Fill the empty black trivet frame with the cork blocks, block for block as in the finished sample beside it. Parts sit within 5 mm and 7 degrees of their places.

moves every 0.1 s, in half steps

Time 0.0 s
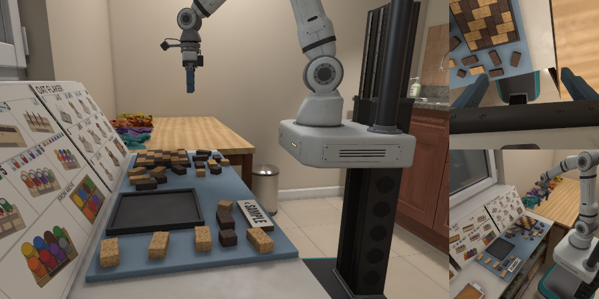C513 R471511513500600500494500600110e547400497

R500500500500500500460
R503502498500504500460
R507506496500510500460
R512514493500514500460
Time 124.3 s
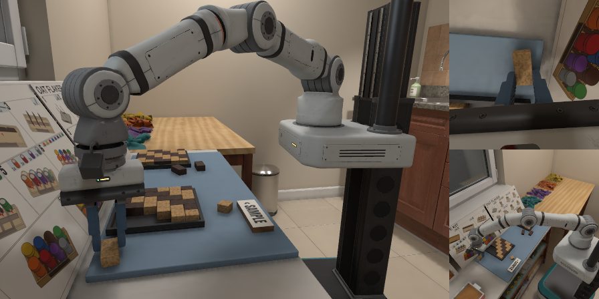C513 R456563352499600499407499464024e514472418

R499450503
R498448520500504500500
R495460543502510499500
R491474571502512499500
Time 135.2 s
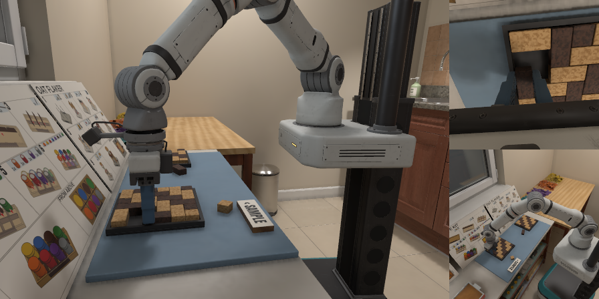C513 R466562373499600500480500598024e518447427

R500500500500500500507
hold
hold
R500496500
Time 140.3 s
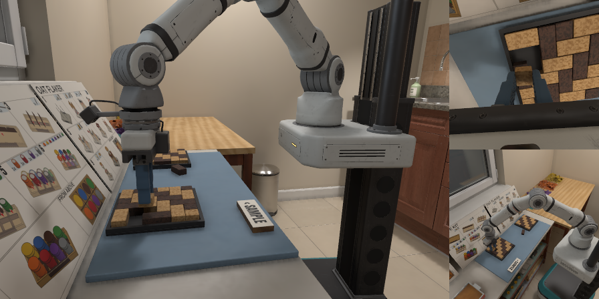C513 R464554374500600500488500599024e519444429

R473522486498482501500
R488514495498490501500
R496504500
hold
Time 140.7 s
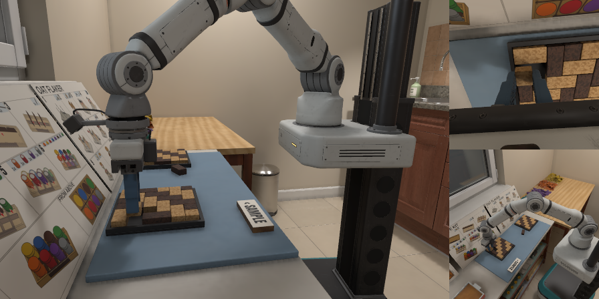C513 R460557372499600500480500598024e516449428

R502500499
hold
hold
hold
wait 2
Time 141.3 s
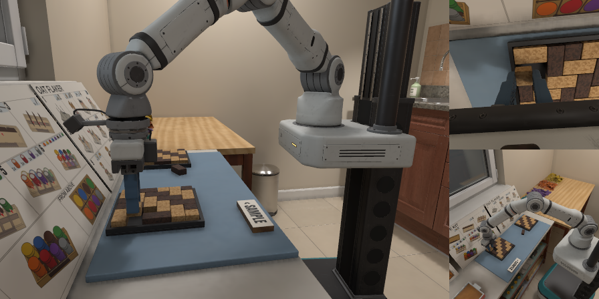C513 R460557372499600500480500598024e516449428

R502504499
R500512500
R500522500
R500526500
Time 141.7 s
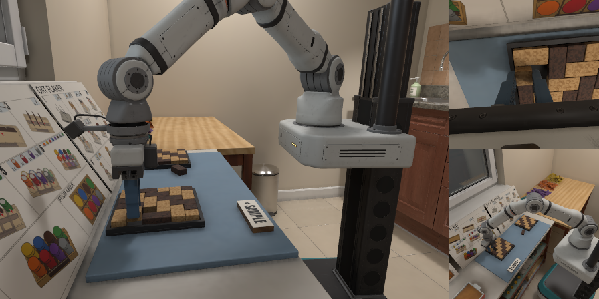C513 R460560372499600500480500598024e516450427

R502522499
R502514499
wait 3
R500500500
hold
R498500501
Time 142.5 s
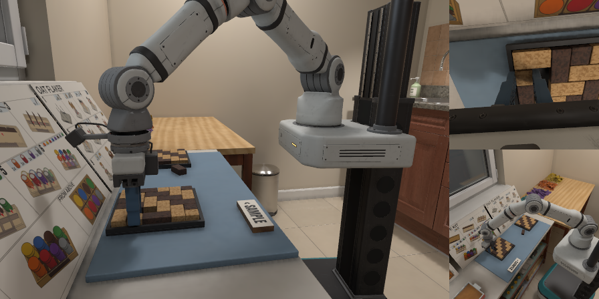C513 R460563372499600500480500598024e515452427

hold
hold
hold
R500500500500500500510
R500500500500500500507
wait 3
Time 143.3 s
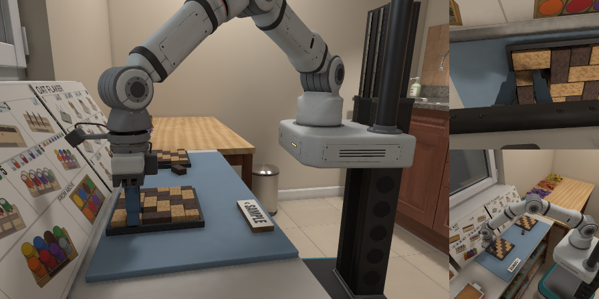C513 R460563372499600500480500598024e515452427

hold
hold
hold
R500488500
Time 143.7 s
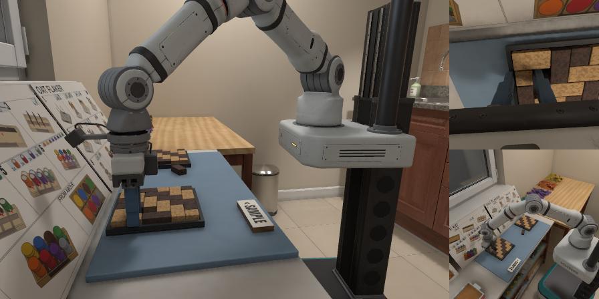C513 R460563372499600500480500598031e515452427

R500466500
R502454511500506500500
R504460530500518500500
R506474557500530500500
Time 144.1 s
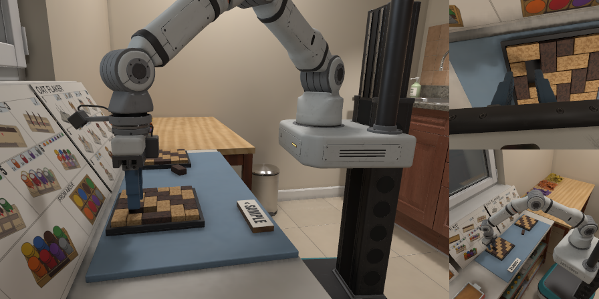C513 R460555376499600500488500599031e517446429

R507482582500536500500
R509488602500538500500
R511494609502540499500
R511500612502540499500
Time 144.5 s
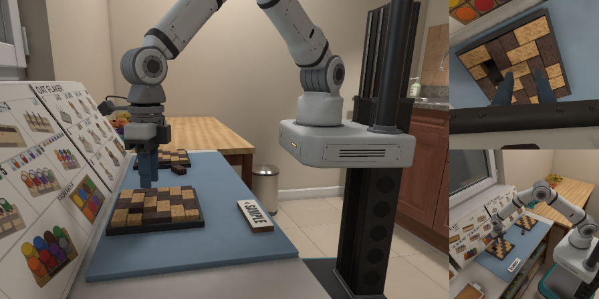C513 R462553396499600500515500599031e518435439

R510500611502540499500
R510500611500538500500
R511498609500538500500
R512500611502540499500
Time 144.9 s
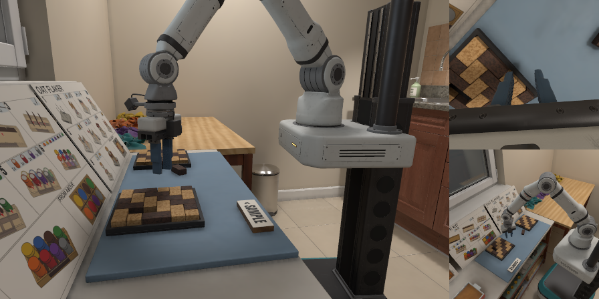C513 R464553419499600500541501591031e518426451

R510500611502540499500
R510500611502538499500
R510500611500538500500
R510506603500538500500
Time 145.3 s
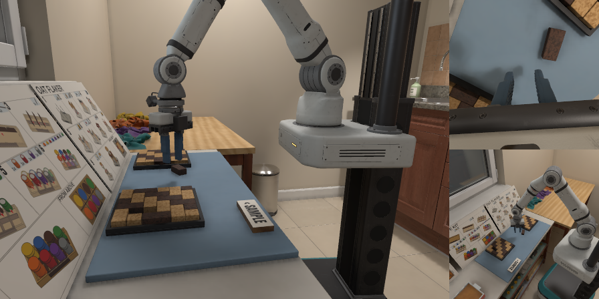C513 R466553441500600500565501576031e518420463

R508514588503540501500
R506522566503534501500
R504530542500526500500
R503526524500516500500
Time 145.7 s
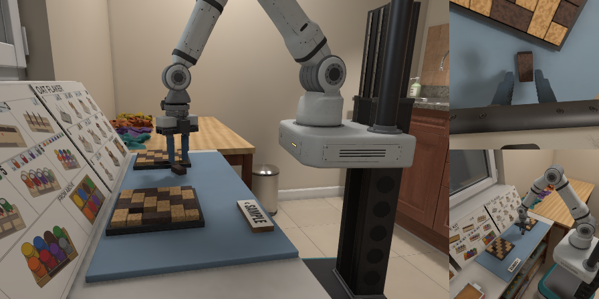C513 R468558454500600500580500560031e516420469

R501516509
hold
hold
hold
R500508500
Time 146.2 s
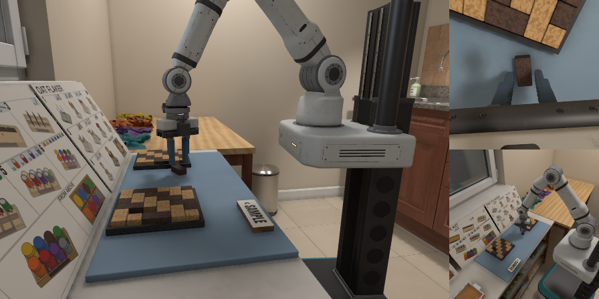C513 R468559454499600500581500559031e514421469

R500516500
R500516500
R499510498
R500506500
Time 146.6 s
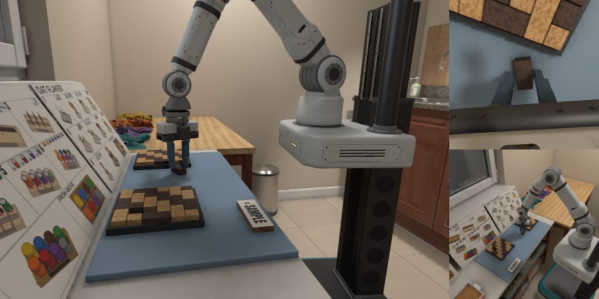C513 R468562454499600500581500559031e513423469

hold
hold
R500498500
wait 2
R500500500500500500469
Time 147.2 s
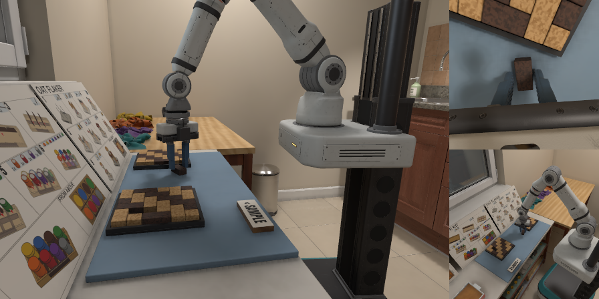C513 R468563454499600500581500559031e512423469

hold
hold
hold
hold
hold
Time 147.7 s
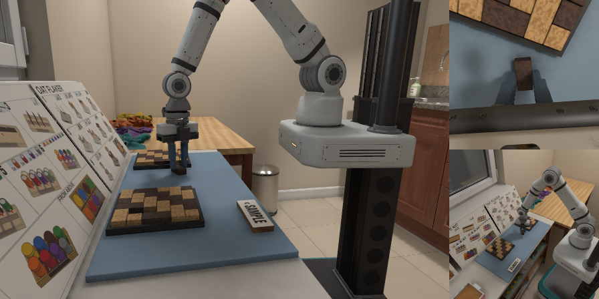C513 R468563454499600500581500559024e512423469

R500486500
R500460500
R499446491500494500500
R498454473500482500500
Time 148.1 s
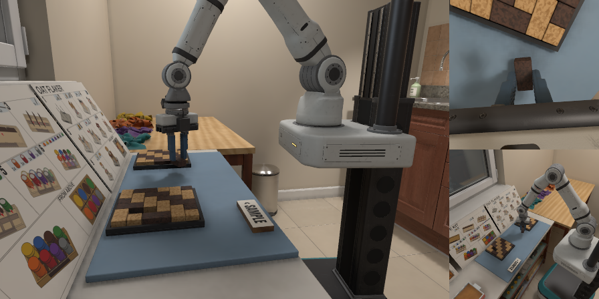C513 R467555453499600500579500561024e516419470

R497470448502470499500
R495480424500464500500
R494488408500462500500
R492496400499462498500
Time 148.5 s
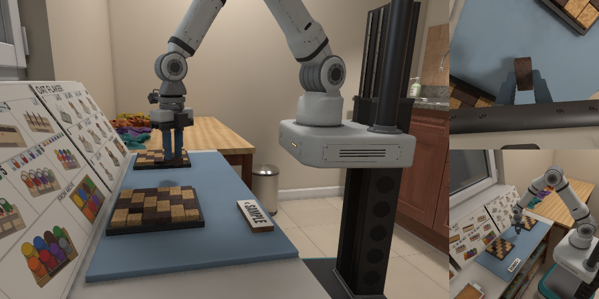C513 R466551437499600501561500579024e519419463

R493500397499460498500
R494500399497460499500
R494498399498460501500
R494500399500462500500
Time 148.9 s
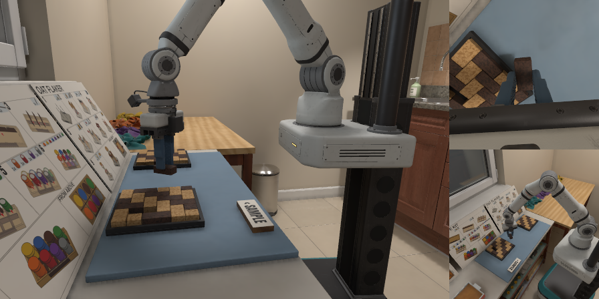C513 R465551416500600500537500593024e519424453

R493500397500462500500
R493500397498462501500
R492500400498460501500
R492500400498460501500
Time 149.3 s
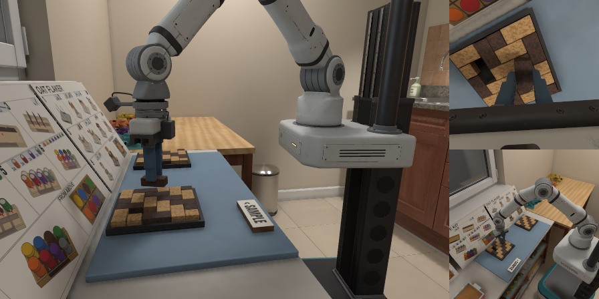C513 R463551396499600501510500600024e519432442

R493504406499462498500
R494510420499462498500
R497518439500466500500
R497522460498474501500
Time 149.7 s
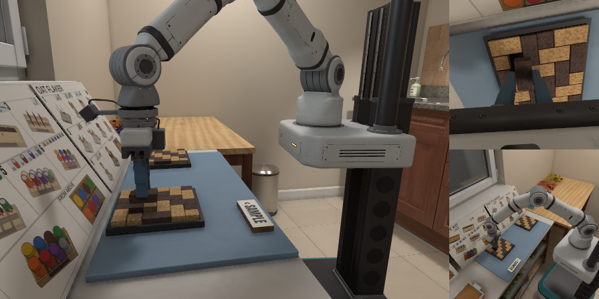C513 R462554381500600501485499599024e518441433

R499518479498484501500
R499510494
hold
hold
R500498500
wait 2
